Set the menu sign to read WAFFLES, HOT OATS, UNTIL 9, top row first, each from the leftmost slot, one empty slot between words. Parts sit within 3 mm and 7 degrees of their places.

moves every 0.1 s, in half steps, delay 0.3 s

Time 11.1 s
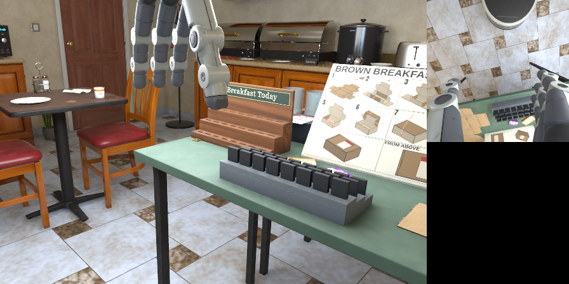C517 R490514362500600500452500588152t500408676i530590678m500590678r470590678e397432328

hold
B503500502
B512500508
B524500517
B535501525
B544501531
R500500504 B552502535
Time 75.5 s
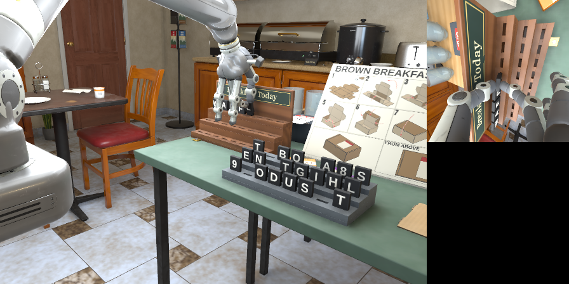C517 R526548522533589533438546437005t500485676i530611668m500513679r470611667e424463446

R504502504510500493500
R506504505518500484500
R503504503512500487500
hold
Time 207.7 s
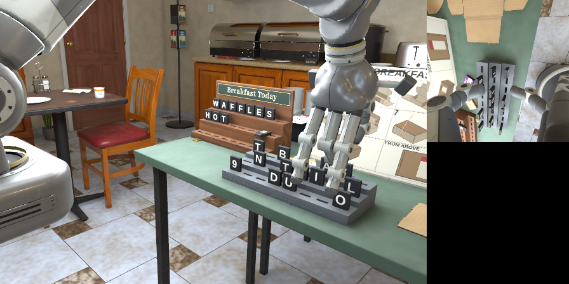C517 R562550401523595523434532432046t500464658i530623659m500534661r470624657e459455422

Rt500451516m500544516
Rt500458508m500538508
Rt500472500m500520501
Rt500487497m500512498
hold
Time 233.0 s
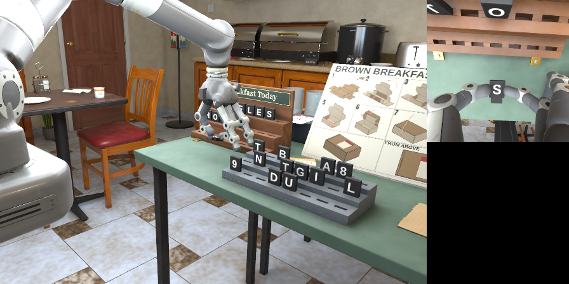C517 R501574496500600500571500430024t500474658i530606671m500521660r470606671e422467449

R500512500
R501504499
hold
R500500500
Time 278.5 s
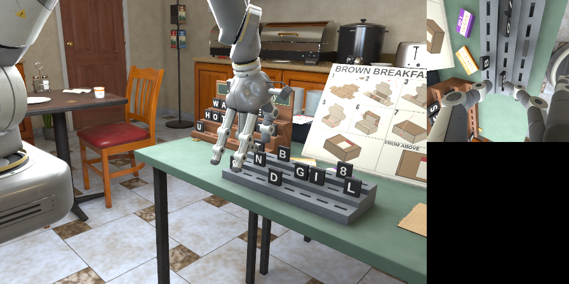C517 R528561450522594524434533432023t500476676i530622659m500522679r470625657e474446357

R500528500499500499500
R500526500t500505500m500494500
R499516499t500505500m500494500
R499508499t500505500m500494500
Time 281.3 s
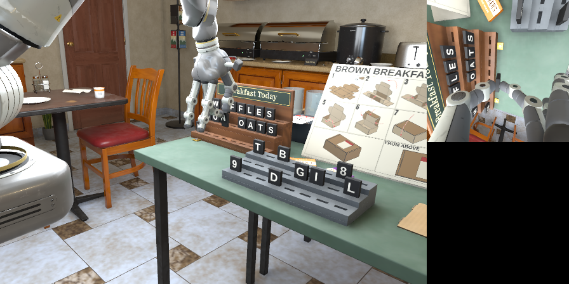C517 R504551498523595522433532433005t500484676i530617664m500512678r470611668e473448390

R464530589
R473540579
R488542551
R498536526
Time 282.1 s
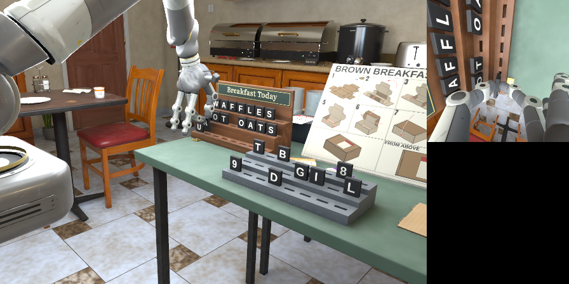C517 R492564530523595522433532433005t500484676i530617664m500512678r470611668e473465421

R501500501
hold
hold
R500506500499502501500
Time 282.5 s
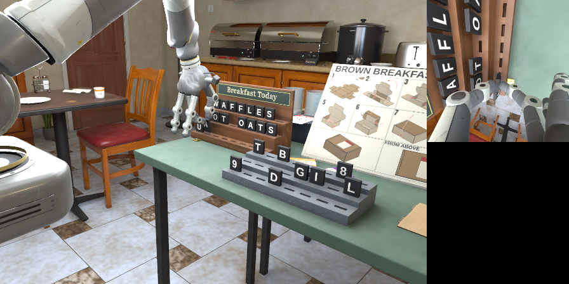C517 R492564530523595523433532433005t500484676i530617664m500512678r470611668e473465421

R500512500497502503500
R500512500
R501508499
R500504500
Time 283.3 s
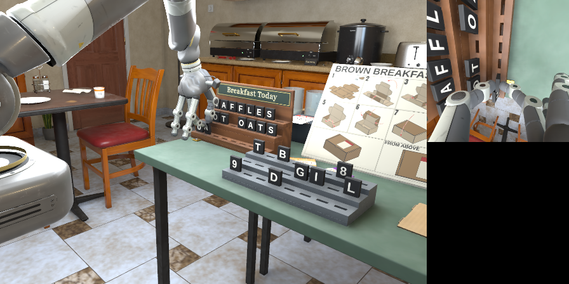C517 R492567530522595521432531433005t500484676i530617664m500512678r470611668e474467422

R501502501504500498500
Rm500496499
Rm500498500
Rm500499500
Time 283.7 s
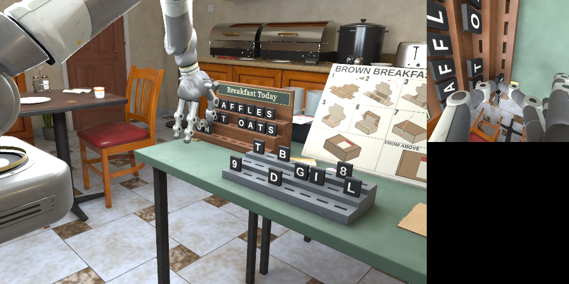C517 R493568531527592527434538435002t500485676i530617664m500510677r470611668e473466421

Rt500501500
R500502500t500499500m500501500
R500504500t500497500m500503500
Rt500496500m500504500
R500498497t500495500m500505500
R497490494t500490501i500504497m500510501r500507495
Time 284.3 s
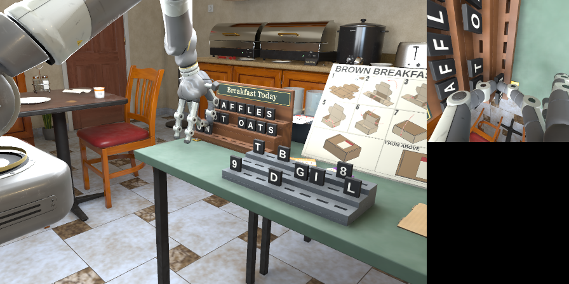C517 R493568531528592528434539435000t500485675i530617664m500508677r470611668e473466421

R494480492i500506495m500510501r500510492
R492470488t500495500r500511492
R499466472t500499500i500505495r500508494
R511468456i500504497r500505496
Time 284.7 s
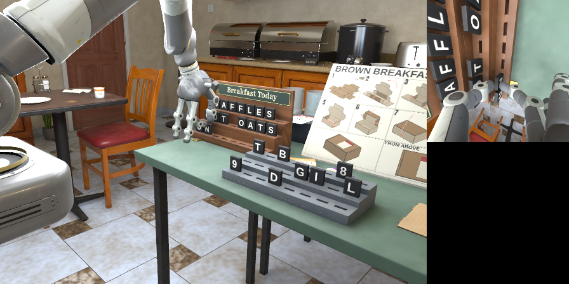C517 R493567531527592527434539435010t500480676i530617664m500513677r470612667e473465421

R525472441499500501500i500503497m500501500r500502498
R534480431i500504496
R542486422497500503500i500502498r500502498
R552490415r500504496e520480429
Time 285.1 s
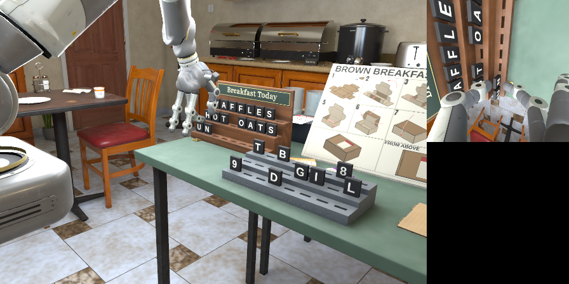C517 R494560523528592528435539435022t500476676i530622660m500521678r470623658e472459414

R555492412496498504500r500504496
R555494412
R555496412497500503500r500504496
R553494413497500503500r500503497
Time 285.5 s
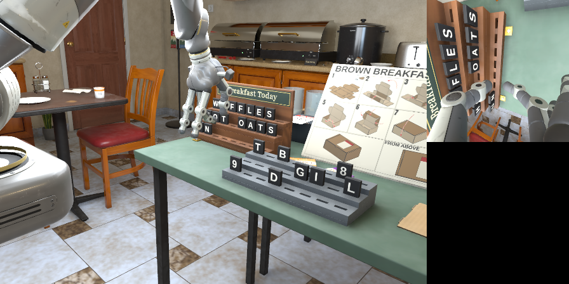C517 R504557505526593526434537435022t500476676i530625657m500522678r470622660e474452399

R555494412496500504500
R555496415
R552500417496500502500
R547502426r500503497e509504446
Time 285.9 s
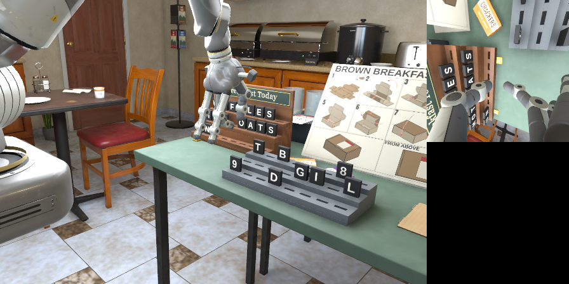C517 R516555485524594525434535433022t500476676i530625657m500522678r470621660e476448383

R532510448499500501500e511508459
R519514468
R508512488r500503497
R503508497
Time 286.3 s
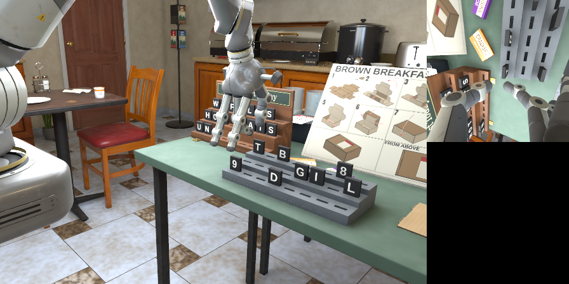C517 R526555469523594523434533433022t500476676i530625657m500522678r470621661e477448370

hold
Rr500503497
hold
Rr500506495
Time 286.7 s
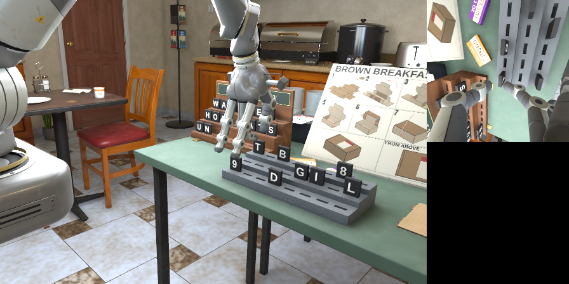C517 R529558465523595523434532433022t500476676i530625657m500522678r470619662e478449367

R500502500t500504500m500496500r500507494
R500514500t500505500
R499526501t500505500m500496500
R499526501t500505500m500495500
R499516499t500505500
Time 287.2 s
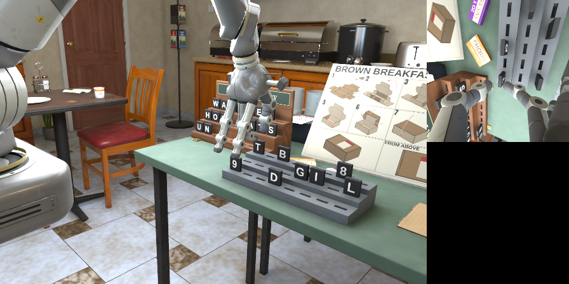C517 R529558465523595523434532433020t500477676i530625657m500520678r470623659e478449367

R499508499t500505500m500495500
R500502500t500505500m500495500
Rt500501500m500499500
Rt500503498i500496503m500496498r500498502
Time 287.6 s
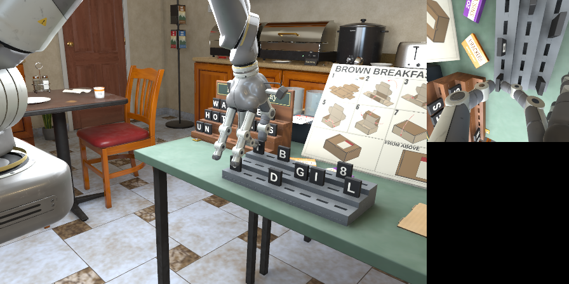C517 R528563465523595523434532433009t500483676i530625657m500515678r470625657e480450369

Ri500493506r500495504
Rt500505499i500493506m500494498r500494505
R500498500t500504499i500493505r500495504
R500490500i500493505r500494504
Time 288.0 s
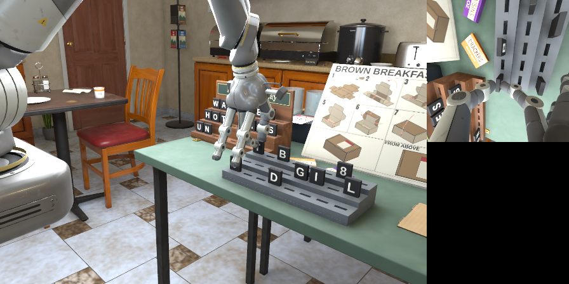C517 R528563465523595523434532433007t500484676i530623658m500514678r470624658e480450369

R500480500i500494504r500494504
R500462500i500496503r500494504
R499448501r500496503
R491448516
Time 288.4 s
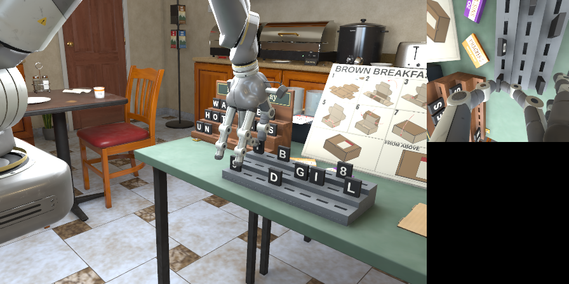C517 R528562465523595523434532433006t500485676i530614665m500514678r470616664e480450369

R481456535
R467474562
R455492584
R450508592
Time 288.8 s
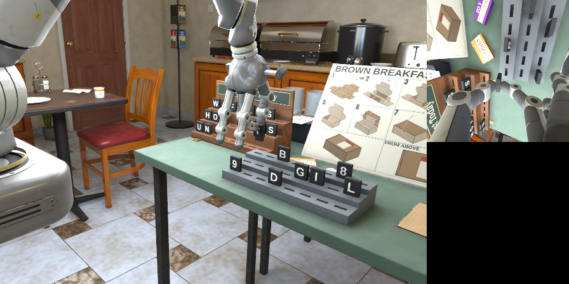C517 R527551467523595523434533433006t500485676i530611667m500514678r470611667e476447367

R448516594e510520572
R448518594
R450520592
R447522592
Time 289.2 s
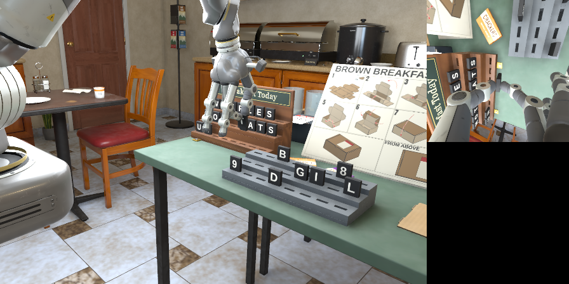C517 R517550486523595523433532433006t500485676i530611667m500514678r470611668e476447380

R448522591
R455526587501502499500
R462532579
R476534555
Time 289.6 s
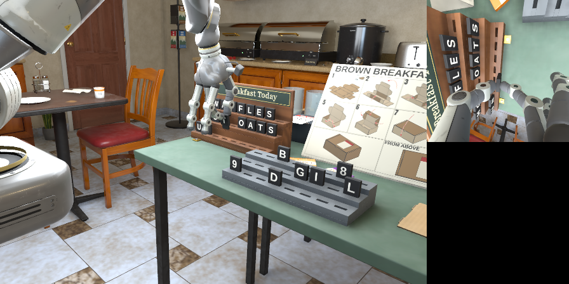C517 R507555504522595522433532433006t500485676i530611667m500514678r470611668e477453398

R491530530
R500518511
R502508504
R501504499
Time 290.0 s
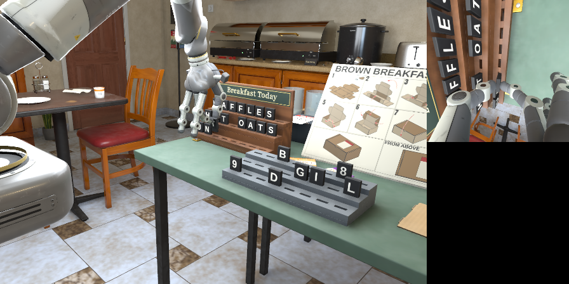C517 R498562522523595522433532433006t500485676i530611667m500514678r470611668e475461413

hold
hold
hold
R503500503
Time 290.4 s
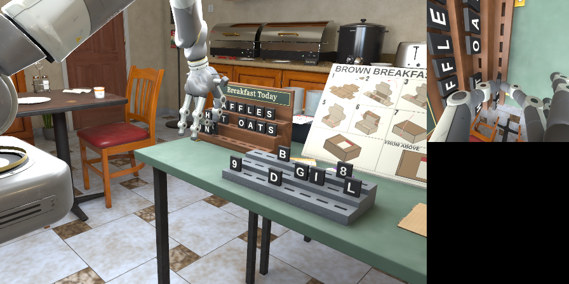C517 R498565523523595523433532433006t500485676i530611667m500514678r470611668e475463415

R504504504500502500500
R503508503
R500508500e510510501
R500506500e508508500
R501508501
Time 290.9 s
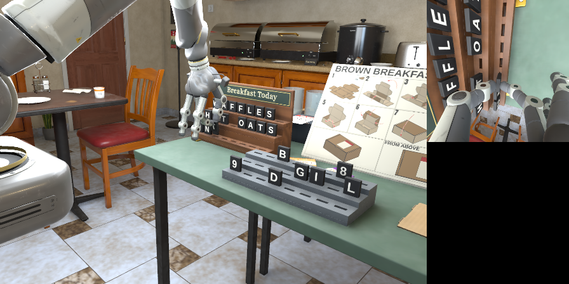C517 R499565523523595523433533434006t500485676i530611667m500514678r470611668e476463416

hold
R501504501
R506504503507500496500
R506506505511500491500
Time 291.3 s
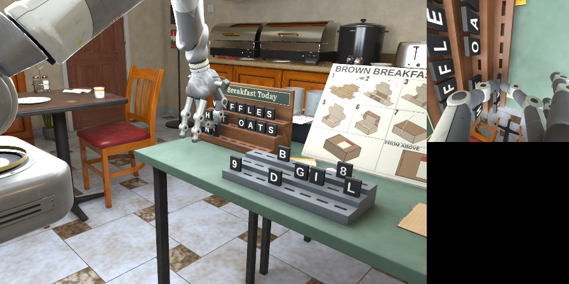C517 R499566523523595523432532434006t500485676i530611667m500514678r470611668e477465416

R504502504507500493500
hold
hold
hold
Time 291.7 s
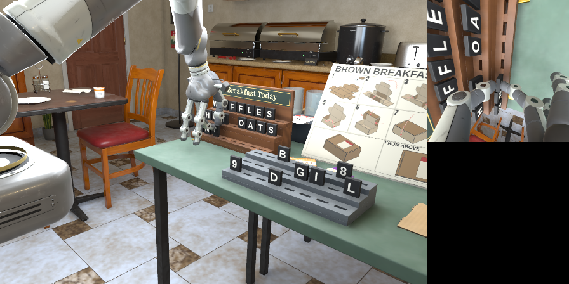C517 R500568524526593525433536435006t500485676i530611667m500514678r470611668e476464416

Rt500502499m500495498
R500502500t500501500m500498500
Rt500499500m500501500
R500502500t500498500m500502500
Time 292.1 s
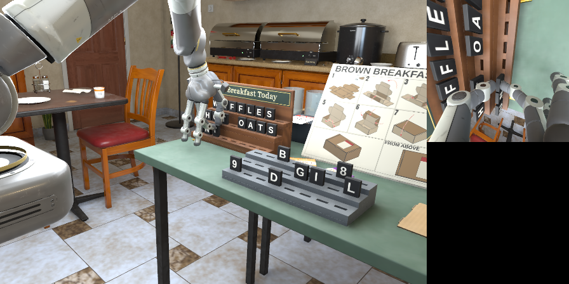C517 R500568525528592527434539436006t500485676i530611667m500514678r470611668e476464416

R499498499t500496500m500503500
R497490494t500495500m500504500
R494478489t500492500i500507495m500506500r500507495
R494470483t500494500i500510493r500510493
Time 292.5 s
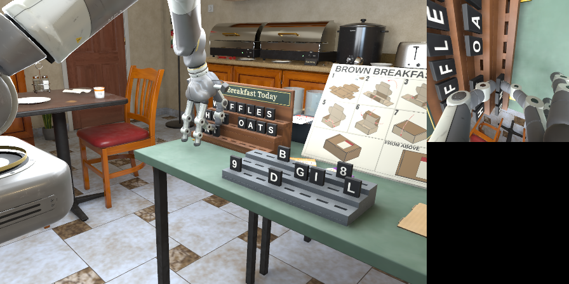C517 R500568525528592527434539436008t500484676i530611667m500516679r470611668e476464416

R502466469t500496500i500511492r500511492
R512468451i500507494r500507494
R527474433i500504496r500504496
R537482422499500501500r500503497
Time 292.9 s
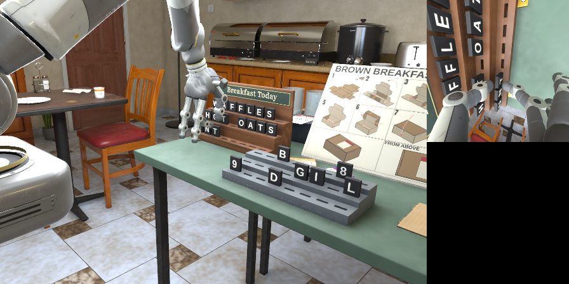C517 R499565523528592527434539436018t500479676i530614665m500520679r470614666e475460413

R546488415i500505496
R553492410497498503500i500505496
R556494407r500505496e516488424
R556496407497500503500i500503497
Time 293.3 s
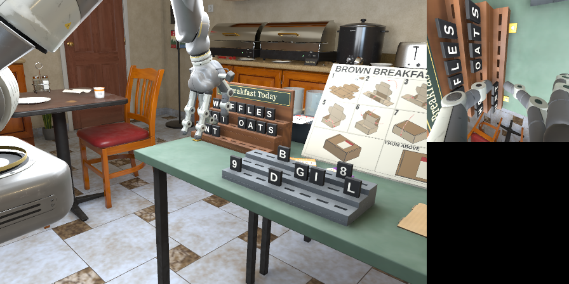C517 R505558508528592527434539436023t500476676i530620661m500522679r470620661e474452401

R556496407497500503500
R555496409r500501499
R556496407497500503500
R556496407
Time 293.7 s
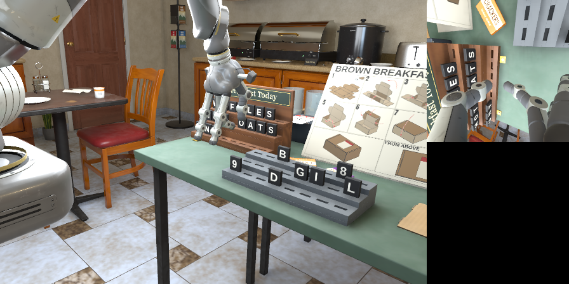C517 R515557490527593527434538435023t500476676i530624658m500522679r470623659e476448384

R556496407e507506428
R556496407499498501500e509512429
R556496407497498503500e503512435
R556496407e502512439
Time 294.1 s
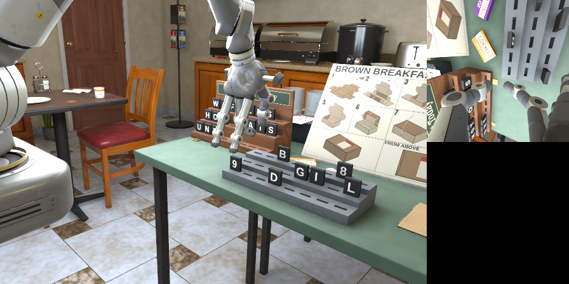C517 R529555467525594525434535434023t500476676i530625657m500522679r470625657e476447368

R555496409499500501500e502514439
R556500407e502518442
R554508413499500501500e505522447
R545518422e510526454
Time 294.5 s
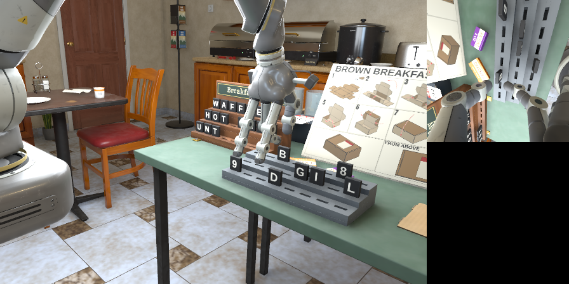C517 R542554446524594525434534433023t500476676i530625657m500522679r470625657e477449353

R532526448
R517528472
R505520491
R499510499
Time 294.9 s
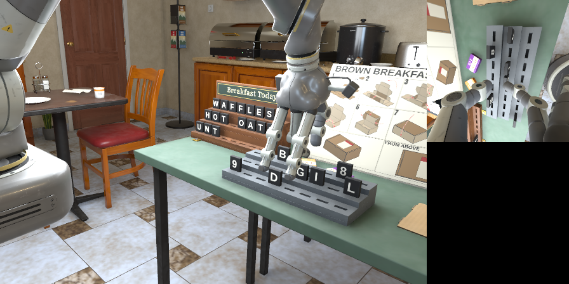C517 R553556426522594524434533432023t500476676i530625657m500522679r470625657e478454340

hold
R500500500
hold
hold
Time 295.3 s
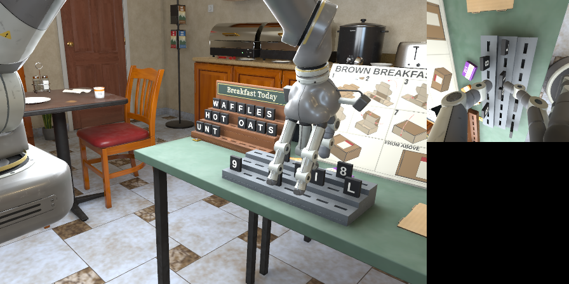C517 R555561423522594524434533432023t500476676i530625657m500522679r470625657e480456338

R500516500t500505500m500495500
R500530500t500506500m500494500
R500526500m500494500
R500516500t500506500m500494500
Rt500506500m500494500
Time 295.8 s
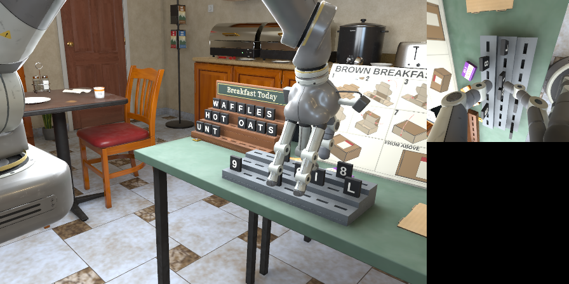C517 R555562423523595524434533432022t500476676i530625657m500521679r470625657e480457338

Rt500506500m500494500
Rt500502499m500497498
Rt500503498i500496504m500494497r500496503
Ri500493506r500494505
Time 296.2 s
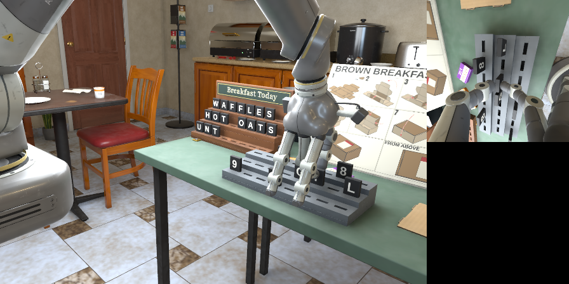C517 R555566423523595524434533433009t500482676i530625657m500515679r470625657e482458339

Ri500493506r500493506
Rr500492506
R500492500i500495504r500492506
R500482500
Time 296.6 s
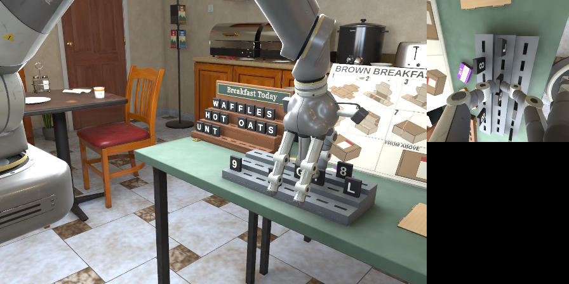C517 R556566423523595524434533433007t500484676i530624658m500514678r470623658e482458339

R500464500i500496503r500496503
R499448501
R495432509
R488426522
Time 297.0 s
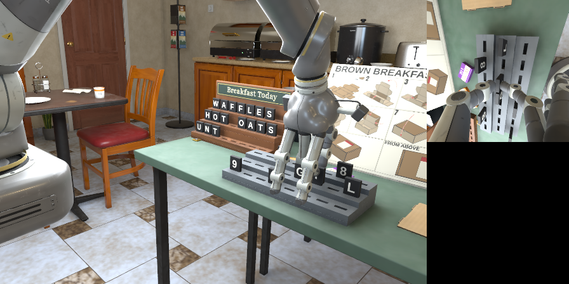C517 R555564423523594524434533433007t500484676i530616665m500514678r470613666e481457339

R475438545499500501500i500499501
R464458568
R455482584
R449500590i500501499r500499500
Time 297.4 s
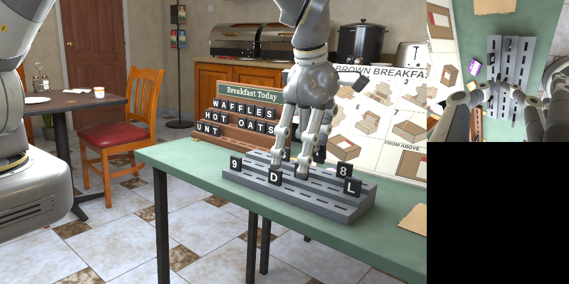C517 R554550425523594524434533433006t500484676i530613666m500513678r470611667e476452340

R448510591i500503498e508494556
R451516591e511498559
R451516591i500500499e508498562
R449516590i500501499e507500563
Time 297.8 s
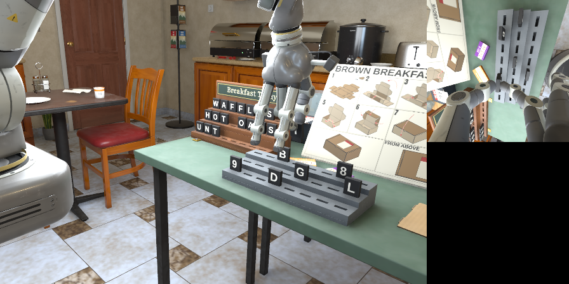C517 R545545442522595523434532432006t500484676i530613667m500513678r470611668e474447351

R449516590e508504565
R449516590i500496502e508506568
R449516590i500496503e507510569
R448516591501502499500e505514571
